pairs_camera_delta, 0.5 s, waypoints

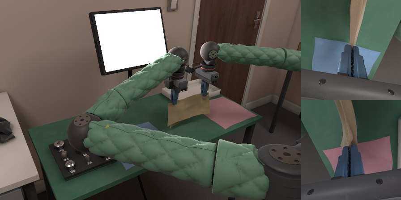R 259 -34 1270, -4 88 48, -53 -43 73, 3. L 106 6 1183, -3 88 48, 53 42 -74, 2. Base. Camera 727, 4 -88 -48

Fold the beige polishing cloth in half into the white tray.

R: position x=+0 y=+0 z=+0 rotation rx=+0.0 ry=+0.8 rz=+0.3 grip=-3 | L: position x=+0 y=+0 z=+0 rotation rx=+0.0 ry=-0.3 rz=+0.0 grip=-2 | base forward=+0 left=+0 turn_left=+0.0
